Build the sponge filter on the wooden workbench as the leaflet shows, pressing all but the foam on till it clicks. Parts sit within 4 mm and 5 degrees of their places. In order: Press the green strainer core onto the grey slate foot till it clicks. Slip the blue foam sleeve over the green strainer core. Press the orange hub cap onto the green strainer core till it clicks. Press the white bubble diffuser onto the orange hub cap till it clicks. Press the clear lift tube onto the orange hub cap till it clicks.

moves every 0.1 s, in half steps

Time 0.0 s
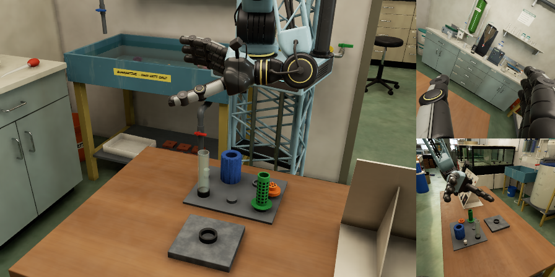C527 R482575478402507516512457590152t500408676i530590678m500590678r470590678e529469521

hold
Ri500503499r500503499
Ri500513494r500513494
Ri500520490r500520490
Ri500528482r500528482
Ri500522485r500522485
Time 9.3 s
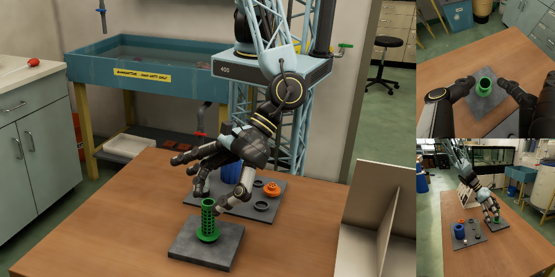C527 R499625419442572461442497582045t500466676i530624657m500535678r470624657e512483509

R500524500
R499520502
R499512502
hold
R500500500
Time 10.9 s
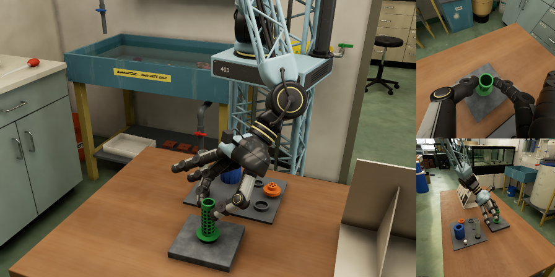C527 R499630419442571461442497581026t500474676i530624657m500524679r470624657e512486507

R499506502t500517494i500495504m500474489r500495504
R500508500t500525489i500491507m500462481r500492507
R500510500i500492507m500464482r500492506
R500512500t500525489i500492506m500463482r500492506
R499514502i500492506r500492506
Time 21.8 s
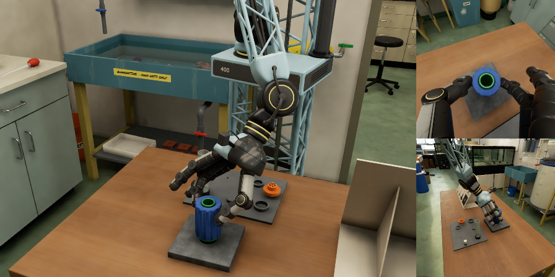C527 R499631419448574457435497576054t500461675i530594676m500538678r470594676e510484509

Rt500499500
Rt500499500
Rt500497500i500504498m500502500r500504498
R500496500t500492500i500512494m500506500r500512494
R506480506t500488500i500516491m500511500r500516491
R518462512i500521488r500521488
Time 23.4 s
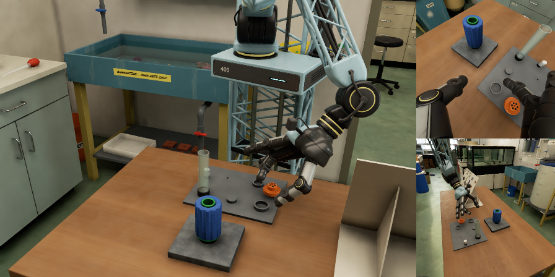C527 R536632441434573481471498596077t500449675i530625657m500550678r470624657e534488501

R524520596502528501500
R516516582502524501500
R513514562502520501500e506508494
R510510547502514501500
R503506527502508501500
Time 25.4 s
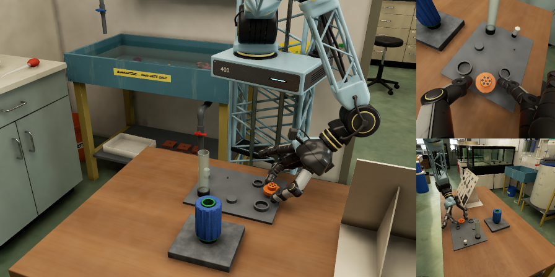C527 R542648464431573497494498600053t500460676i530624657m500536678r470622659e540497494

Rt500505500
Rt500505500m500495500
Rt500506500m500495500
Rt500505500m500495500
Rt500505500m500495500
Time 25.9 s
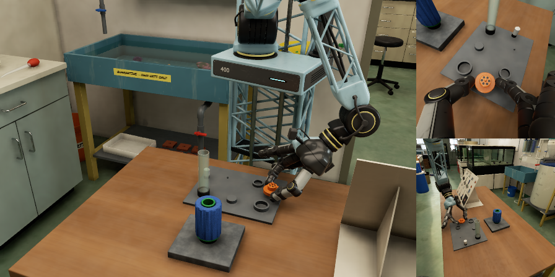C527 R542648464431573497494498600042t500465676i530625657m500531679r470622659e540497494

Rt500509498i500498501m500486496r500501499
Rt500518494i500495504m500472489r500497502
Rt500526490i500492506m500460482r500493505
R500498500i500492506m500462483r500492506
R500480500t500526491i500492506m500461483r500494504
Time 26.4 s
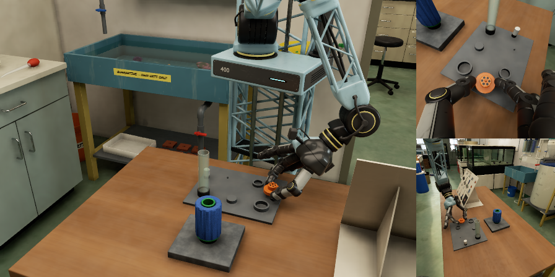C527 R542648464431573497494498600038t500468675i530616664m500529678r470610669e540497494

R500458500i500492506m500460483r500498502
R498436495i500492505
R495426484i500492505r500502499e480452537
R489432457500490500500i500492505
R481448432500478500500i500492505
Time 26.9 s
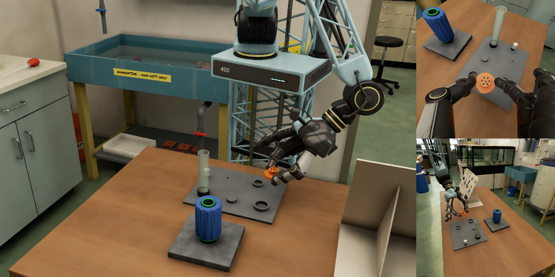C527 R541633460432573495491498600038t500468675i530606670m500529678r470609670e536487502

R476462411500470500500i500492504
R474470403500470500500i500492504
R462472403500468500500
R452470409499466502500e463488514
R435470420497466501500
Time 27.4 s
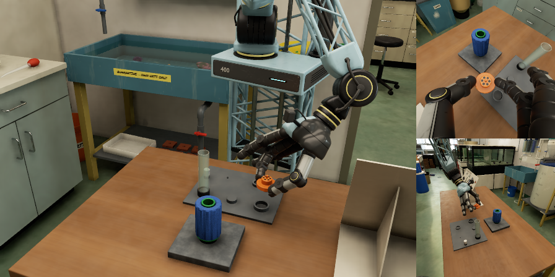C527 R533625436435573478465497594038t500468675i530596676m500529678r470607671e530483505

R422470431498466499500
R408470447498466499500
R402472459498468499500
R403476469498470499500
R411478475498472499500
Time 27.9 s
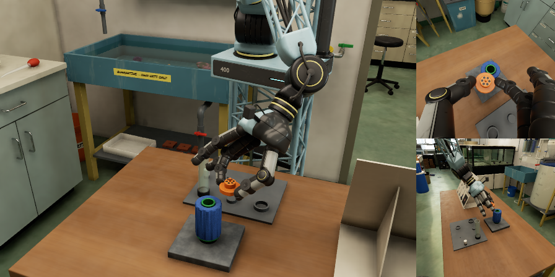C527 R508617422445573459439497579038t500468675i530596676m500529678r470607671e517477514

R429486483498478499500e455482532
R448496487498484499500
R470510492
R489516496
R500512500
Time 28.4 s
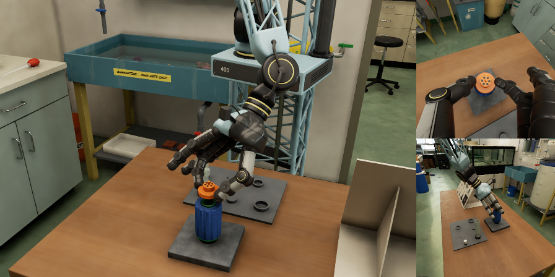C527 R499618419449572454431498573038t500468675i530596676m500529678r470607671e510475518

hold
hold
hold
hold
R497504501
R497508501
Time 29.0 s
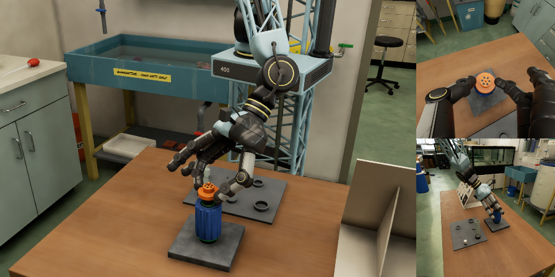C527 R499618419449572454431498573038t500468675i530596676m500529678r470607671e510476517

R498512499
R498512499
R500512500
R500512500
R500512500
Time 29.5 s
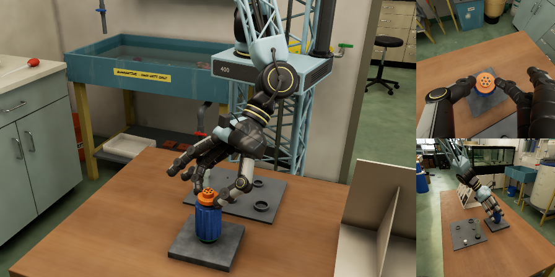C527 R499622419449572454431498573038t500468675i530596676m500529678r470607671e510478515

R499512502
R499512502
R500512500
R500516500
R500500500500500500500
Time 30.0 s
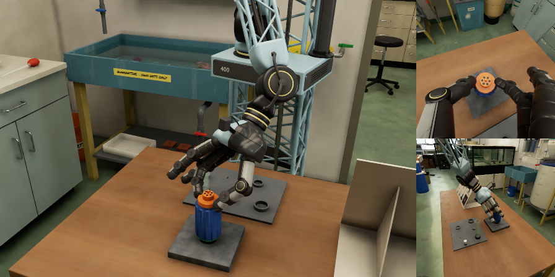C527 R499623419449572453431498573038t500468675i530596676m500529678r470607671e509479514

hold
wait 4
Rt500523492i500499500m500464485r500501499
R497498501t500511497m500483495r500501500
Rt500499500i500501500m500499500
Ri500501500m500501500r500501499
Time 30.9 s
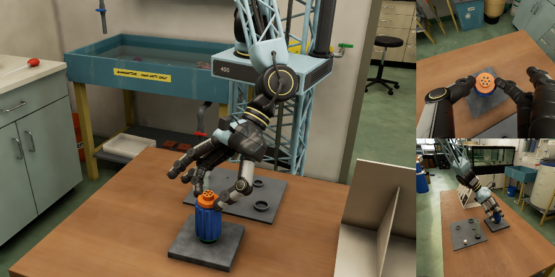C527 R499623419449572454431498573040t500466676i530595676m500530678r470606671e510479514

hold
Rt500500499m500501500r500499501
R500500500t500499500m500501500r500498502
R500496500t500495500i500505497m500506500r500503498
R504478505t500490500i500516491m500510500r500510492
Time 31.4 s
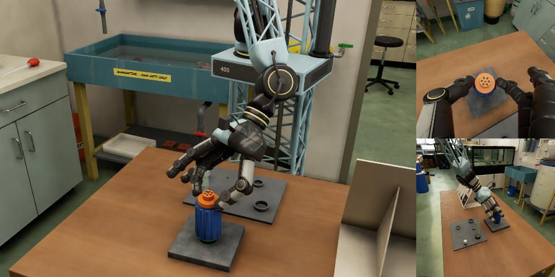C527 R499622419449572453431498573048t500463676i530598675m500534678r470607671e510479515

R507458508t500488500i500517490m500511500r500510493
R511438522t500492500i500516490r500512491
R510430535t500497500i500514489r500510492
R506444563501510498500i500512491r500507494
R500466587501520498500e516458550
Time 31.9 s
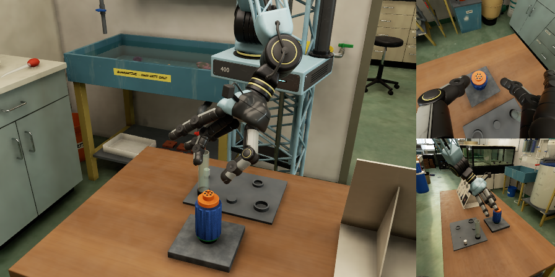C527 R501608429447572455434499575065t500454676i530623659m500543678r470621660e514468526

R496484601503526499500i500504497r500505496e513466542
R493490606503526499500r500503497e516470541
R494494609503524499500e518472542
R494494609502524501500
R494494609502526501500
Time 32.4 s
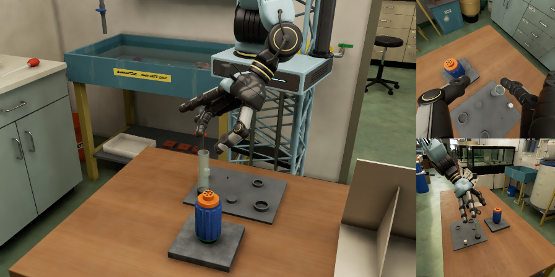C527 R500606454440573466449499586065t500454676i530624657m500543678r470624657e518459538

R494494609504526500500
R493502606504528500500
R494516602504530500500
R495544587503526499500
R495572566503518499500
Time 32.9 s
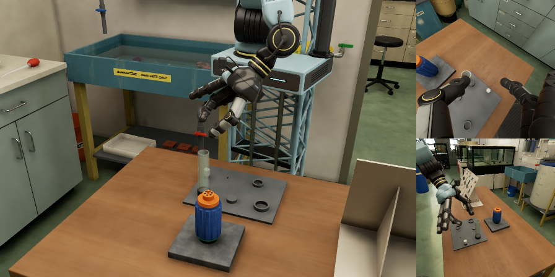C527 R499611482435574482472498596065t500454676i530624657m500543678r470625657e522456543

R496594539502512501500
R497604517502510501500e469574391
R500596504502508501500e471576399
R499582502502506501500e478568417
R502562501500504500500
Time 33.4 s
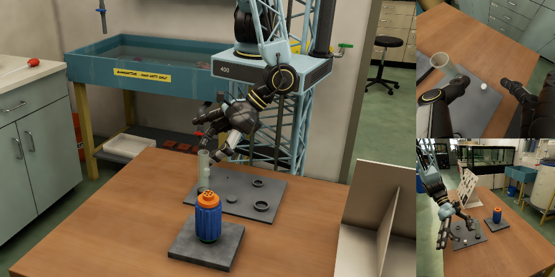C527 R498634485433573488479497598065t500454676i530624657m500543678r470625657e516472520

R502546501
R500524500
hold
R500500500
hold
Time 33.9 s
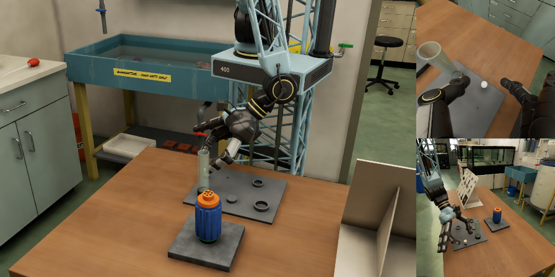C527 R498639485433573488479497598065t500454676i530624657m500543678r470625657e515478514

R500502500t500502500m500498500
R500512500t500505500m500495500
R500526500500502500500t500508500m500491500
R500536500t500511500m500489500
R501536498502500501500t500512500m500488500
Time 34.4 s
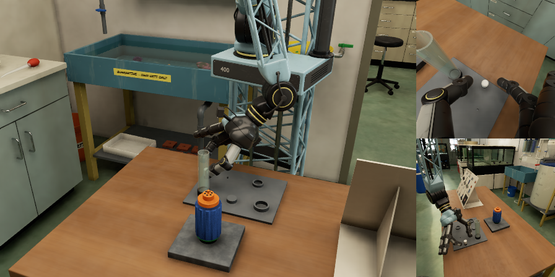C527 R498644485433573489480497598048t500462676i530624657m500534678r470625657e514482510

R502530501t500508500m500499500
R502520501t500506499i500499501m500490498r500498502
R500510500t500501500i500500499m500498500r500500501
R500502500t500503500m500495500
Rt500506499i500500499m500492498r500499501
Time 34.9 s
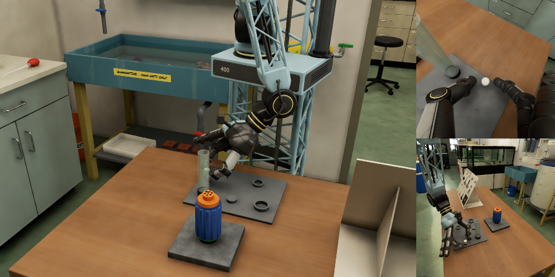C527 R498648485433573489480496598034t500469675i530621661m500527678r470624658e514486506

Rt500516495i500499501m500478492r500496504
Rt500501500i500505496m500499500r500501499
Rt500501502m500502503
Rt500500501i500504496m500501502r500502498
Rt500512496i500499501m500481493r500497502
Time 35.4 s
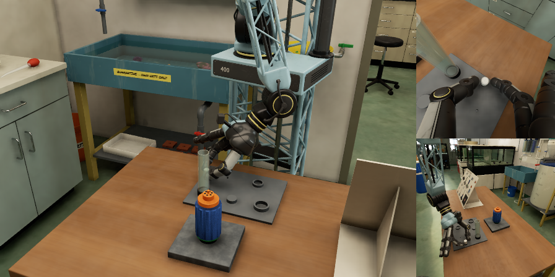C527 R498648485433573489480496598022t500475675i530622659m500520677r470624658e514486506

Rt500523491i500495504m500466483r500493506
Rt500497501i500504496m500505502r500502498
Rt500505499i500503497m500493498r500501500
Rt500514495i500498501m500480491r500496503
R500496500t500522491i500492506m500468483r500492506
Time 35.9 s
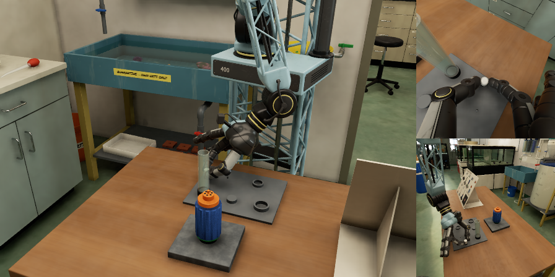C527 R498648485433573489480496598011t500479674i530620661m500514676r470620661e514486506

R500478500r500492506
R499456502501498498500t500522491i500492506m500468483r500492506
R499432502501496498500i500492505r500492505
R499418502500496500500i500492505r500492505e507428575
R500404500500496500500i500492505r500492505e510420588
